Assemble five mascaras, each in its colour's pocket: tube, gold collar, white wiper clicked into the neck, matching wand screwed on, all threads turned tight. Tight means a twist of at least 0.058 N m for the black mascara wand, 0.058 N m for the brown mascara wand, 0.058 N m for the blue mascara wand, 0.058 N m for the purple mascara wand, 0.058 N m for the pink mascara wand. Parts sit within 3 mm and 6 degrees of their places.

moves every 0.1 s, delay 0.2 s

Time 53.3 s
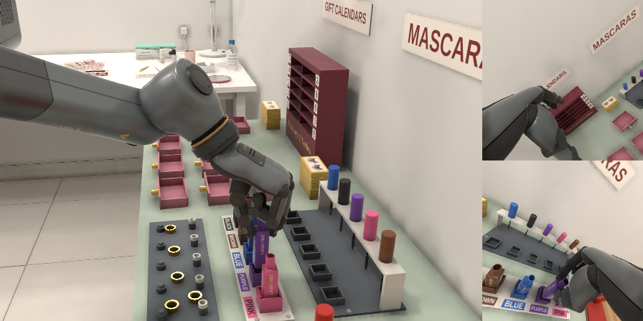C524 R510595398501600501598500482006t516529623i525559625m506545564r486543556e418517346 L496517510501600500401501488096t517513622i529394623m506393625r482393621e427507578

R500512500
R499512500
R499510500
R500507500
hold
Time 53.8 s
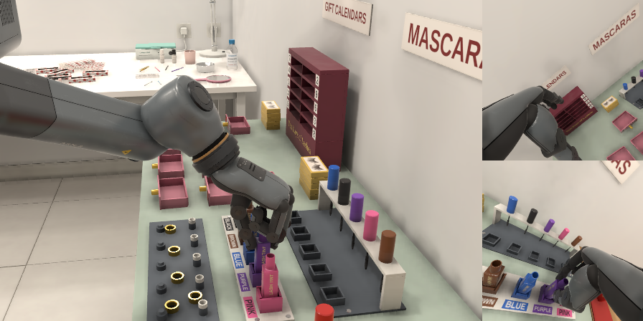C524 R510601398501600501598499481006t516529623i525559625m506545564r486543556e419521347 L496517510501600500401501488096t517513622i529394623m506393625r482393621e427507578

hold
hold
R500501500t503508498i499492497
Rt502498502i500506502m500500501r500500501
Rt501480503i502522503m500499505r500499503
Rt499465500i503535501m500498508r500499505
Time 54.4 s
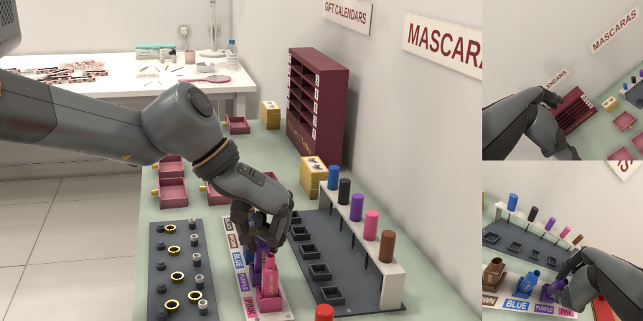C524 R510601398501600501598499482007t517529623i525560625m506545564r486543556e419521347 L496517510501600500401501488096t517513622i529394623m506393625r482393621e427507578

Rt500466498i504537497m500500506r500498508
Ri503526496m500501506r500498507
Rt500488497m500501504r500499505
Rt500494498
Rr500500501
